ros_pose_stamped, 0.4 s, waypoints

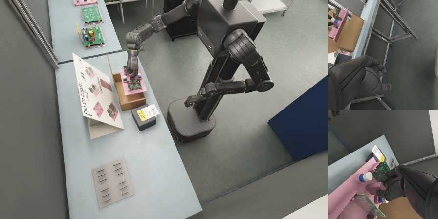R 562 -26 1021, 33 2 -94, 6 100 4, 9, tips 13 28 104, 20 50 105, 5 50 105, -8 36 47, -18 35 42. L 224 188 817, 10 26 -96, -81 58 7, 28, tips 12 -19 105, 19 -59 105, 6 -60 105, -8 -33 55, -18 -33 50. Base. Camera 680 694 1839, -23 -45 -86, -94 35 7
right_pose: {position: {x: 0.5621, y: -0.0263, z: 1.0214}, orientation: {x: 0.034, y: 0.985, z: 0.014, w: 0.166}}
right_gripper: {position: 0.0091}
right_thumb: {thumb_x: 0.0132, thumb_y: 0.0281, thumb_z: 0.1042}
right_index: {index_x: 0.0198, index_y: 0.0495, index_z: 0.1053}
right_middle: {middle_x: 0.0048, middle_y: 0.0500, middle_z: 0.1048}
right_ring: {ring_x: -0.0083, ring_y: 0.0358, ring_z: 0.0467}
right_little: {little_x: -0.0184, little_y: 0.0352, little_z: 0.0424}
left_pose: {position: {x: 0.2242, y: 0.1875, z: 0.8174}, orientation: {x: -0.450, y: 0.882, z: 0.093, w: 0.106}}
left_gripper: {position: 0.0275}
left_thumb: {thumb_x: 0.0121, thumb_y: -0.0193, thumb_z: 0.1047}
left_index: {index_x: 0.0195, index_y: -0.0590, index_z: 0.1048}
left_middle: {middle_x: 0.0057, middle_y: -0.0597, middle_z: 0.1050}
left_ring: {ring_x: -0.0084, ring_y: -0.0335, ring_z: 0.0551}
left_little: {little_x: -0.0180, little_y: -0.0329, little_z: 0.0501}
base: {forward: 0.0000, left: 0.0000, turn_left: 0.000}

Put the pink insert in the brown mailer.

right_pose: {position: {x: 0.5774, y: -0.0108, z: 1.0145}, orientation: {x: 0.020, y: 0.986, z: 0.006, w: 0.165}}
right_gripper: {position: 0.0000}
right_thumb: {thumb_x: 0.0142, thumb_y: 0.0441, thumb_z: 0.0992}
right_index: {index_x: 0.0183, index_y: 0.0395, index_z: 0.1018}
right_middle: {middle_x: 0.0049, middle_y: 0.0440, middle_z: 0.1020}
right_ring: {ring_x: -0.0084, ring_y: 0.0355, ring_z: 0.0469}
right_little: {little_x: -0.0181, little_y: 0.0352, little_z: 0.0423}
left_pose: {position: {x: 0.2240, y: 0.1876, z: 0.8174}, orientation: {x: -0.450, y: 0.882, z: 0.092, w: 0.106}}
left_gripper: {position: 0.0270}
left_thumb: {thumb_x: 0.0119, thumb_y: -0.0193, thumb_z: 0.1047}
left_index: {index_x: 0.0194, index_y: -0.0587, index_z: 0.1048}
left_ring: {ring_x: -0.0085, ring_y: -0.0334, ring_z: 0.0550}
left_little: {little_x: -0.0179, little_y: -0.0329, little_z: 0.0495}
base: {forward: -0.0001, left: -0.0002, turn_left: 0.000}
